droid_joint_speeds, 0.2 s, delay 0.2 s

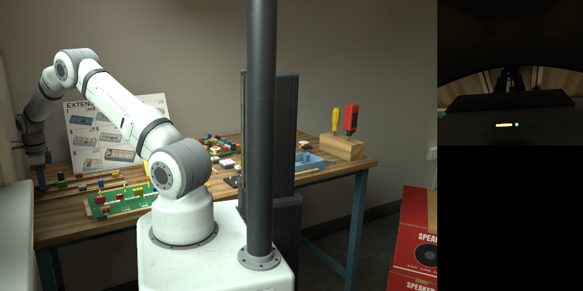R joints 50 54 73 0 54 -62, 487 -509 32, -1 0 -100, 22 -98 -1, 14. Torso joints 493. Base. Camera 142 766 544, -21 -93 -31, -97 23 -2

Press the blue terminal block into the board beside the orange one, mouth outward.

[0.04, -0.41, 0.55, 0.00, -0.14, -0.04, 1.00, 0.000, 0.000, 0.000, 0.00]
